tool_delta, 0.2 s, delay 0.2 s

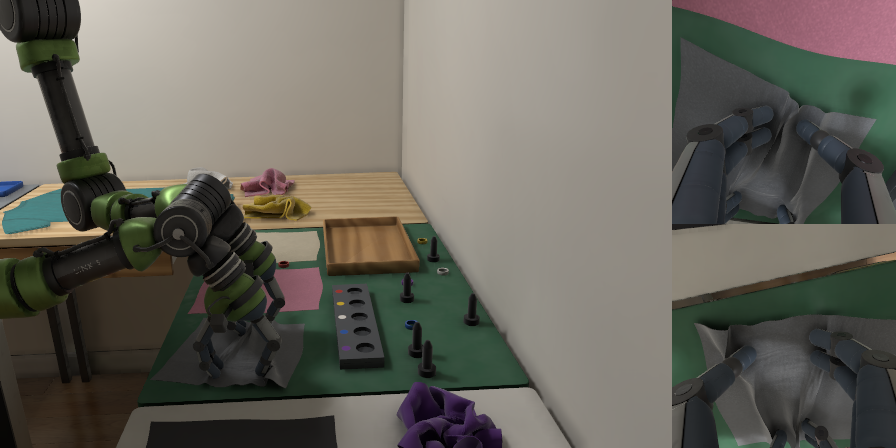R -163 491 755, -5 100 -1, -100 -5 6, 51, tips 0 -36 144, 12 32 146, -12 33 146. L -159 491 888, -2 100 0, 99 2 14, 23, tips 0 21 146, 12 -19 147, -12 -19 146. Base. Camera 509, -1 33 94, 100 2 0

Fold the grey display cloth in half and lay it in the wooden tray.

R500499503498500500481t500510500i500491499m500491499 L500500501500500500498t500498499i500500500m500500500 B500500500
